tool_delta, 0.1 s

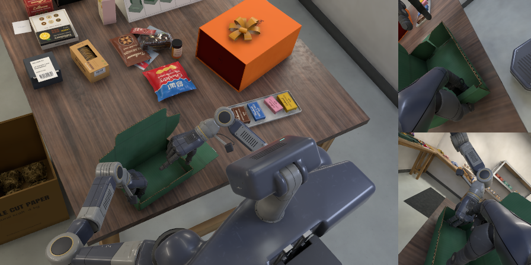R 51 1359 802, -36 91 -22, -77 -42 -48, 69, tips 16 -12 123, 16 101 125, 6 44 74, -10 40 66, -21 39 60. L -84 1475 733, -15 98 -11, -77 -18 -61, 3, tips 16 -30 125, 24 -48 123, 6 -48 125, -11 -44 56, -22 -42 51. Base. Camera 1496, 8 82 57, 100 -10 0

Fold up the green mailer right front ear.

R499501501500500500501t500500500i500504498m500500500r500501499l500500500 L499499504499500499497t505453475i494513493m497520486r500501500l500501501 B500500500
